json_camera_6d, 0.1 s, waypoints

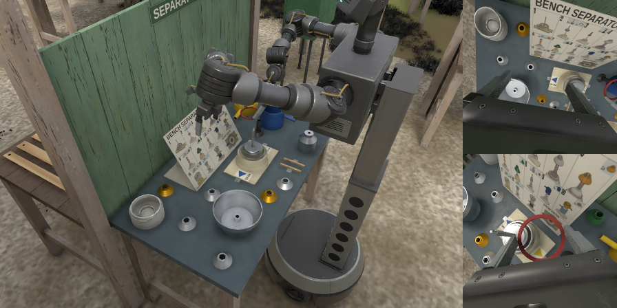R 92 -206 1623, -53 76 38, -41 -62 66, 94. L -94 -116 1328, -15 66 74, 52 -58 63, 110. Base. Camera 1194, 0 -73 -69
{"right": {"position": [0.092, -0.206, 1.623], "rotation": [-0.743, -0.189, -0.642, -0.415, -0.623, 0.663], "gripper": 0.094}, "left": {"position": [-0.094, -0.116, 1.328], "rotation": [-0.843, -0.476, 0.251, 0.516, -0.583, 0.628], "gripper": 0.110}, "base": [0.000, 0.000, 0.000]}

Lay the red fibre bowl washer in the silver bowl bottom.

{"right": {"position": [0.093, -0.189, 1.593], "rotation": [-0.740, -0.184, -0.648, -0.423, -0.621, 0.659], "gripper": 0.092}, "left": {"position": [-0.093, -0.116, 1.328], "rotation": [-0.845, -0.474, 0.248, 0.515, -0.592, 0.620], "gripper": 0.110}, "base": [0.000, 0.000, -0.001]}
